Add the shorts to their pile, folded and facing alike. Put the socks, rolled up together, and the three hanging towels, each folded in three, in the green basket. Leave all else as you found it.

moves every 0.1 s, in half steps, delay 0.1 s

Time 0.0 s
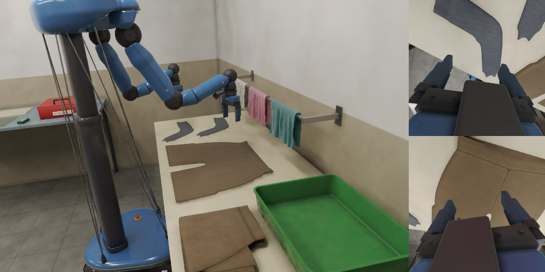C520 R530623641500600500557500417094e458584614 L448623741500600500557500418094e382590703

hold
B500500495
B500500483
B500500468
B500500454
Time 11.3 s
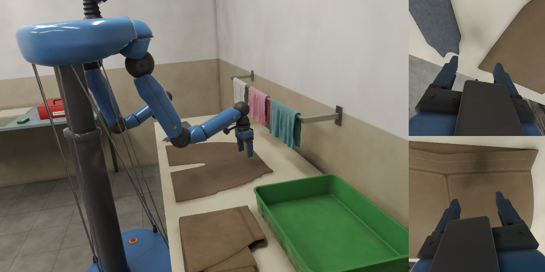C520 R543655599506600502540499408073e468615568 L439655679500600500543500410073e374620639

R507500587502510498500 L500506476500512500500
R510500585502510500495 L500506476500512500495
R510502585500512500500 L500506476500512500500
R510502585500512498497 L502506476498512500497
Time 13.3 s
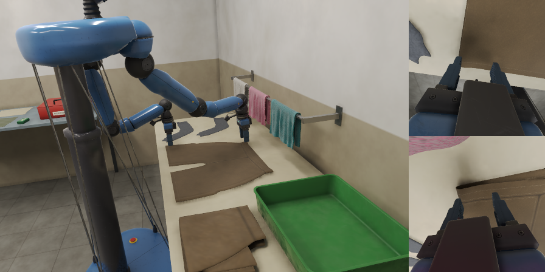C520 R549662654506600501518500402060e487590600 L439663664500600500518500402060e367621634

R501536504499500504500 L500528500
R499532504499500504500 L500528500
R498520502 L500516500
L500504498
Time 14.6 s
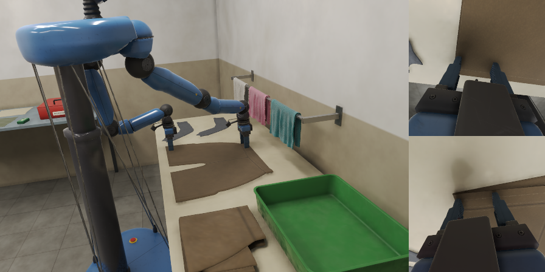C520 R549670655504600501518500402060e492582605 L440670664500600499517499402060e367621633

R500508500 L500506500
hold
L500506500500500500500
hold
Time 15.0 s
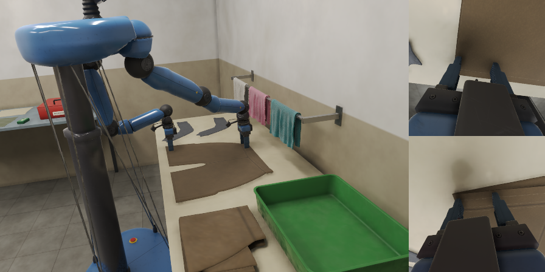C520 R549670655504600501518500402060e493580606 L440670664500600500517500402060e366621633

R500506500500500502493 L500506500500500500493
hold
R498508500
R498508500500500500504 L500506500500500502504
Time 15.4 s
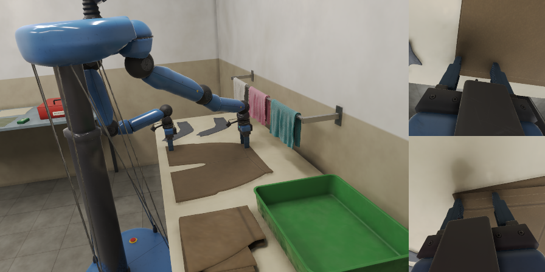C520 R549670655503600500518500402055e493578606 L440670664501600500517500402060e366621633

hold
hold
R500508498500500500494 L500504502500500500493
L500506502
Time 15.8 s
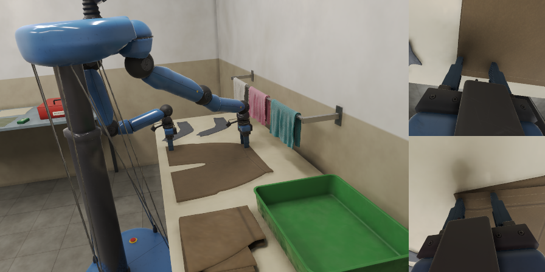C520 R549670655503600501518500402054e493579606 L440670664500600500517500402054e366621633

hold
L500506500500500500504
hold
hold
R498510500500500500494 L498506500500500502494
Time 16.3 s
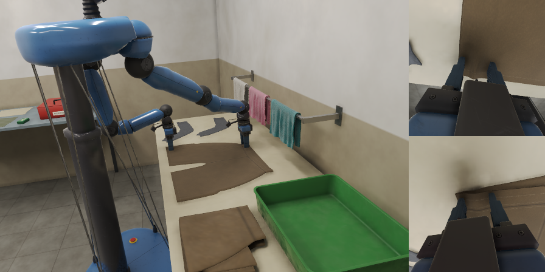C520 R549670655503600501518500402048e493579606 L440670664501600500517500402047e366621633

hold
hold
L500506502500500500504
hold
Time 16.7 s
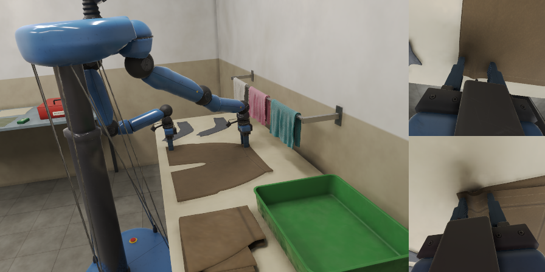C520 R549670655503600501518500402042e493579606 L440670663501600500517500402041e366621633

R498508498
R498508498500500500494 L500506500500500502493
hold
R500510500
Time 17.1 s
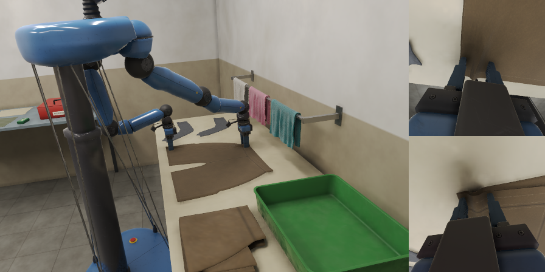C520 R549670655504600501518500402042e493580605 L440670663501600500518500402042e366621633

L498506502500500500504
hold
hold
R498510498500500500493 L500506500500500502494
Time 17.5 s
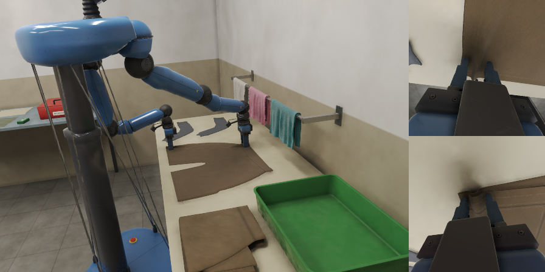C520 R549670655503600501518500402036e494578606 L440670664501600500518499402036e366621633

hold
hold
hold
hold
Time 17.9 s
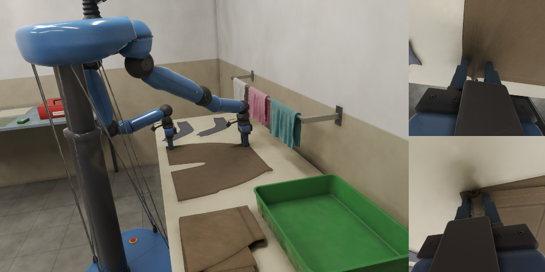C520 R549670655504600501518500402029e493579606 L440670663501600500518499402030e366621633

L498506502
R498510498500500500494 L498506502500500500493
hold
hold
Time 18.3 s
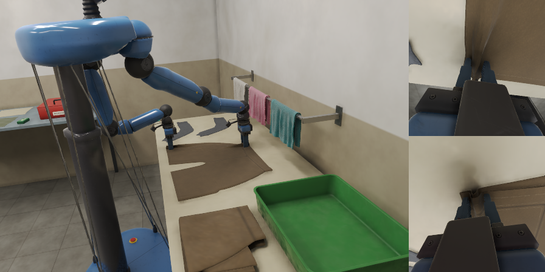C520 R549670655504600501518500402029e493580605 L440670664501600500518499402023e366621633

hold
hold
hold
R500510500498500500494 L500508500500500502494
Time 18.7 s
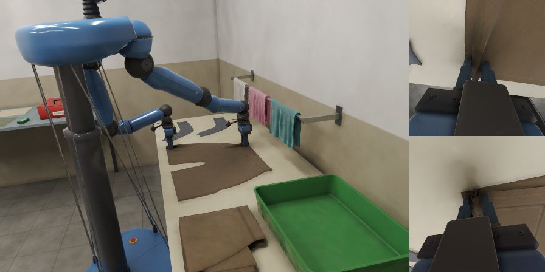C520 R549670655504600501518500402024e493580605 L440670664501600500518499402023e366621633

hold
L498506502
R500508498
R500508498500500500493 L498508502500500502494
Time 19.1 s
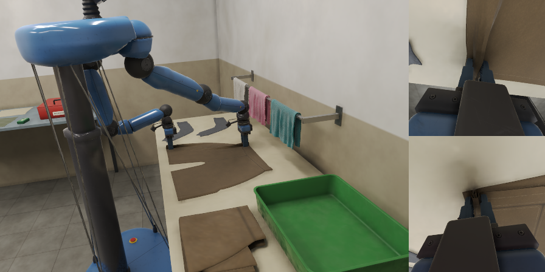C520 R549670655504600500518499402018e493578606 L440670664501600500518499402018e366621633

hold
R498508500500500500496 L498506500500500502495
hold
R498510500500500500495
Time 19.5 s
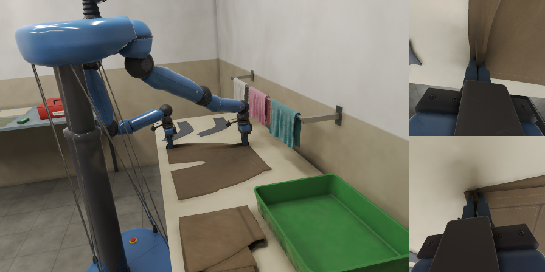C520 R549670655504600500518500402010e493579606 L440670663501600499518499402007e366621633

R498510498500500500495
hold
L498508502
hold
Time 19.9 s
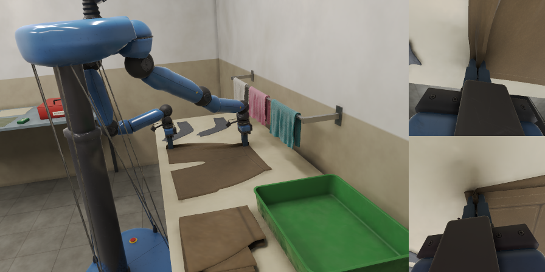C520 R549670655504600500518500402009e493580606 L440670663501600499518499402007e366621633

hold
hold
hold
L498506502
hold
hold
L498508502
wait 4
L498506502
hold
hold
L498508502
hold
hold
hold
L498506502
hold
hold
L498508502
hold
hold
hold
L498506502
hold
hold
L498508502
hold
hold
hold
L498506502
hold
hold
L498508502
hold
hold
hold
L498506502
hold
hold
L498508502
hold
hold
hold
L498506502
hold
hold
L498508502
hold
hold
R500504500500500498500 L500498502502500500500
R500496498501500496500 L500490500502500498500
R501490494501500496500 L501482496503500496500
R499484492503500494500 L499476492503500496500
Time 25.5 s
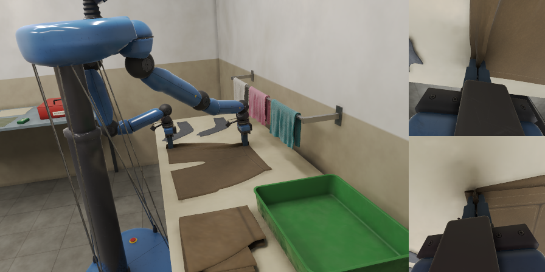C520 R549669655506600501518500402009e489586603 L440668663503600501518500402007e365621633

R499480492505500493500 L499470492503500492500
R500478490507500493500 L502468490506500489500
R502476488509500493500 L504468489506500489500
R502476486512500492500 L504466487506500489500
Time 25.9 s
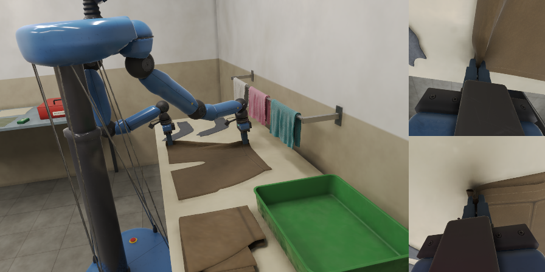C520 R550664652511599506518504402009e484596596 L440661661510599504518502402007e362621631

R501474482512500492500 L503462484506500487500
R502472478512500492500 L503460482508500487500
R502472474510500492500 L502458478508500487500
R504470474510500492500 L502454476506500487500
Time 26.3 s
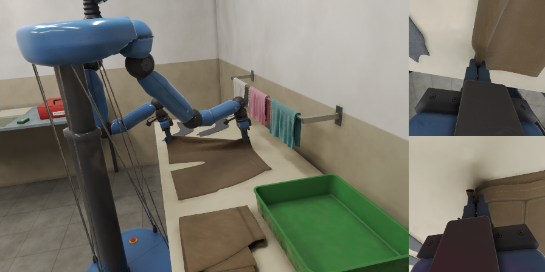C520 R550658648517597515518512402008e478604589 L441652657520598510518506402007e357621630

R505468470511500494500 L502452474506500487500
R505470470511500494500 L502454474506500487500
R501482482 L501472484
R501494494500500498500
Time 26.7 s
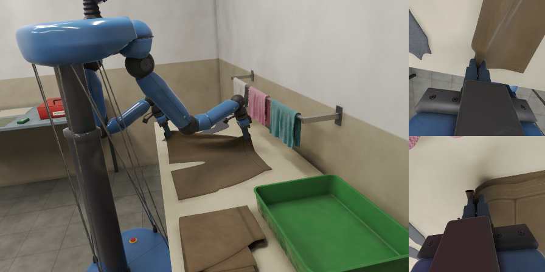C520 R550652642521595522519518403008e474608583 L442643652528595514519509402007e354621629

L500500500500500500500
hold
hold
hold
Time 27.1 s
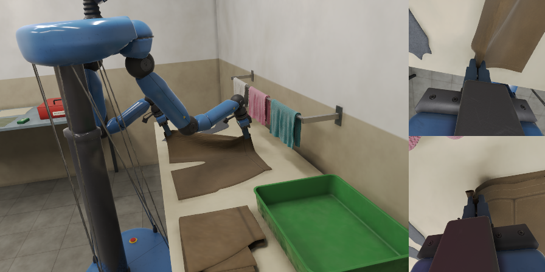C520 R551652643521595521519517403008e474608583 L442643652528595514519509402007e354621629

R500498498
hold
hold
B499499500
R500500500 B496495500
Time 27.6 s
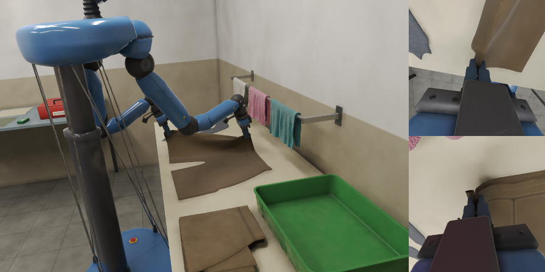C520 R551652642521595521519517403008e474608583 L442643652528595514519509402007e354621629

B491487500
B485478500
B479471500
B476466500
